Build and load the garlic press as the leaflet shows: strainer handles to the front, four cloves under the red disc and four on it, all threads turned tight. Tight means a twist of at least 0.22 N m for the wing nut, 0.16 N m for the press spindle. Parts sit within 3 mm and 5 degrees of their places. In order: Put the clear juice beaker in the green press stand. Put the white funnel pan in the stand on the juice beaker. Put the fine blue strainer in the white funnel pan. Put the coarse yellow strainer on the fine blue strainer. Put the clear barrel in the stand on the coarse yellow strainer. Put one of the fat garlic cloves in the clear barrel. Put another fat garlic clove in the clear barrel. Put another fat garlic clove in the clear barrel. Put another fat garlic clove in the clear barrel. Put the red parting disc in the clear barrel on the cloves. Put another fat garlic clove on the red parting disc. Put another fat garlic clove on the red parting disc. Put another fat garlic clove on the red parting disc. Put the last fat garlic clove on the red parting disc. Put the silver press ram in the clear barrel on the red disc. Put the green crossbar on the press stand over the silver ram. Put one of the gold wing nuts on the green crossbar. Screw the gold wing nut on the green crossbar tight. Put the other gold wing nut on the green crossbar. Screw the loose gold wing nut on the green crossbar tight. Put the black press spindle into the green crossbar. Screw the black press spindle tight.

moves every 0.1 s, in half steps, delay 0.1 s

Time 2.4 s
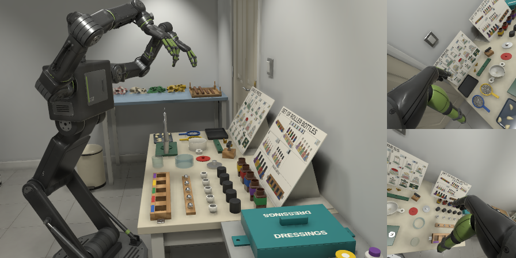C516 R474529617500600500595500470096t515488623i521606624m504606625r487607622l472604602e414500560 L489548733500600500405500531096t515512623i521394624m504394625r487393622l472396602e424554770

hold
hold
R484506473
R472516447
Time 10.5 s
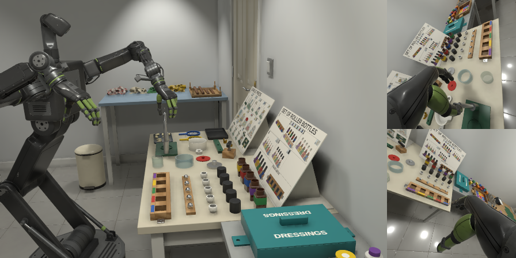C516 R409572532500600501598500483096t515488623i521606624m504606625r487607622l472604602e319556521 L471595646500600500430500572066t515494624i524413625m506412625r490460566l479461559e428528733

L497496506
hold
hold
hold
L498468502
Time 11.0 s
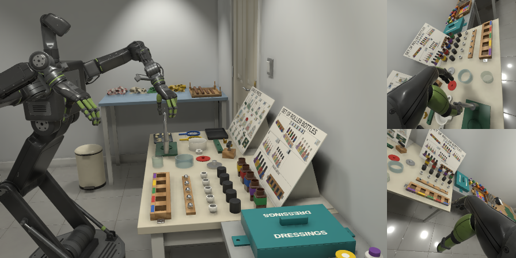C516 R409572532500600500598500483096t515488623i521606624m504606625r487607622l472604602e319556521 L471594647500600500430500572066t515494624i524413625m506412625r490460566l479461559e428528733

L500434502
L500406502
L498396502
L500408502e488474502
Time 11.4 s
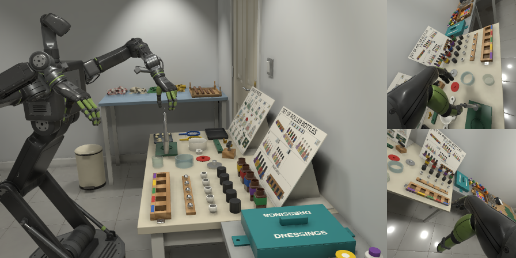C516 R409572532500600500598500483096t515488623i521606624m504606625r487607622l472604602e319556521 L471583647500600500430500572066t515494624i524413625m506412625r490460566l479461559e426522734

L500434502
L500466502
hold
L497498504498500500500
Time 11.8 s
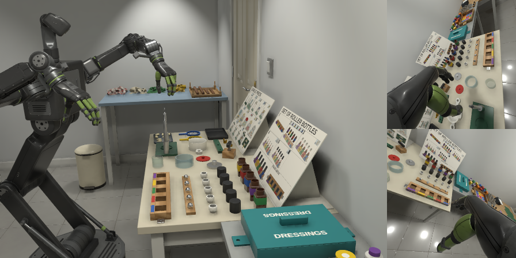C516 R409572532500600500598500483096t515488623i521606624m504606625r487607622l472604602e319556521 L470568647500600500430500572066t515494624i524413625m506412625r490460566l479461559e424518734

L497498504
hold
hold
L499498504500498500500
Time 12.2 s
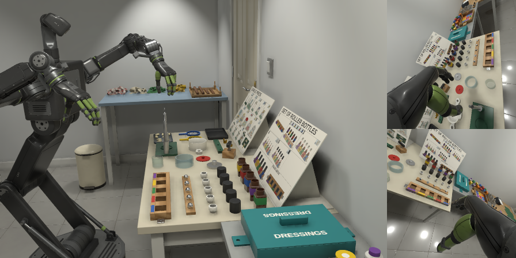C516 R409572532500600500598500483096t515488623i521606624m504606625r487607622l472604602e319556521 L470568647500600500430500572066t515494624i524413625m506412625r490460566l479461559e424518734

L500496510500496500500
L501492520498492502500
L503490531495490503500
L504490541495486503500e482490526
